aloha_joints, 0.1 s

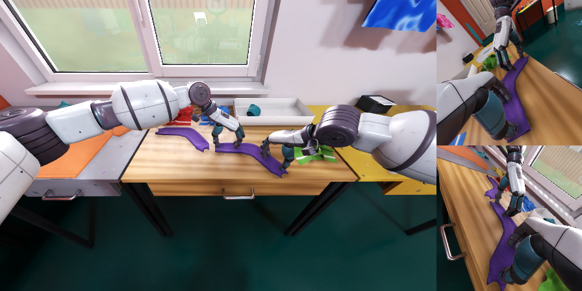R joints 116 70 -87 126 66 -53 29, 660 -221 789, 0 0 -100, 84 55 0, 61, tips 21 17 153, 29 98 154, 6 98 155. L joints 118 33 -85 92 104 -58 -36, 758 -39 788, 1 -1 -100, -1 100 -1, 60, tips 21 -18 153, 30 -98 154, 6 -99 154. Torso joints 266. Base. Head 0 42. Camera 266 0 1221, 74 0 -67, 0 -100 0
[2.063, 0.569, -1.490, 1.607, 1.807, -1.020, -0.636, 0.50, 0.021, -0.018, 0.153, 0.030, -0.098, 0.154, 0.006, -0.099, 0.154, 2.031, 1.219, -1.512, 2.195, 1.155, -0.927, 0.503, 0.51, 0.021, 0.017, 0.153, 0.029, 0.098, 0.154, 0.006, 0.098, 0.155, 0.266, 0.000, 0.000, 0.000, 0.001, 0.732]

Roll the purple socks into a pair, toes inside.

[2.060, 0.570, -1.489, 1.608, 1.805, -1.019, -0.637, 0.50, 0.021, -0.017, 0.154, 0.030, -0.098, 0.154, 0.006, -0.099, 0.154, 2.028, 1.218, -1.513, 2.193, 1.150, -0.924, 0.503, 0.51, 0.021, 0.017, 0.153, 0.029, 0.098, 0.154, 0.006, 0.098, 0.154, 0.266, 0.000, 0.000, 0.000, 0.001, 0.732]
